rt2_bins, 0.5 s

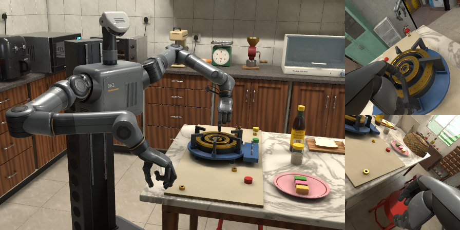R 564 -250 123, 0 0 -100, 71 70 0, 30, tips 17 23 123, 26 70 125, 6 70 124, -13 40 66. L 394 390 121, -1 0 -100, -60 80 0, 32, tips 17 -14 124, 26 -79 125, 6 -45 64, -14 -43 57. Base. Camera 1270 -1042 681, -61 74 -29, 77 64 2

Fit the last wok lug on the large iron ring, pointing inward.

0 128 128 128 128 128 128 173 128 128 128 128 128 128 128 128 128 128 128 128 127 128 127 128 128 128 210 124 148 134 130 108 136 128 128 128 128 128 128 128 128 128
